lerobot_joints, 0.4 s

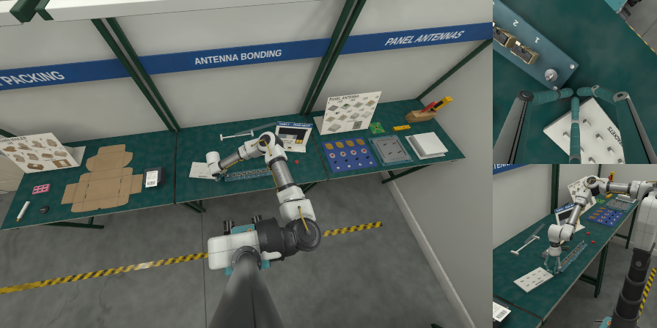R joints 88 0 -126 93 85 -54 -4, 486 113 12, 0 0 -100, -15 99 0, 8, tips 0 -11 199, 10 5 199, -8 6 199. Torso joints 456. Base. Camera 39 -13 1159, 41 -6 -91, -16 -99 0
{"j1.pos": 88.4, "j2.pos": 0.4, "j3.pos": -126.4, "j4.pos": 92.8, "j5.pos": 85.2, "j6.pos": -53.7, "j7.pos": -4.0, "grip.pos": 5, "thumb_x.pos": 0.0, "thumb_y.pos": -10.6, "thumb_z.pos": 199.3, "index_x.pos": 9.5, "index_y.pos": 5.4, "index_z.pos": 199.1, "middle_x.pos": -8.2, "middle_y.pos": 5.5, "middle_z.pos": 199.1, "t1.pos": 456.5, "forward.pos": 0.0, "left.pos": 0.0, "turn_left.pos": 0.0}

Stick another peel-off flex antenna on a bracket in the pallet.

{"j1.pos": 89.2, "j2.pos": 0.6, "j3.pos": -126.0, "j4.pos": 93.0, "j5.pos": 86.3, "j6.pos": -54.4, "j7.pos": -13.8, "grip.pos": 0, "thumb_x.pos": 0.0, "thumb_y.pos": -5.7, "thumb_z.pos": 197.4, "index_x.pos": 4.5, "index_y.pos": 2.4, "index_z.pos": 197.1, "middle_x.pos": -2.9, "middle_y.pos": 2.2, "middle_z.pos": 197.4, "t1.pos": 456.4, "forward.pos": 0.1, "left.pos": 0.1, "turn_left.pos": 0.0}
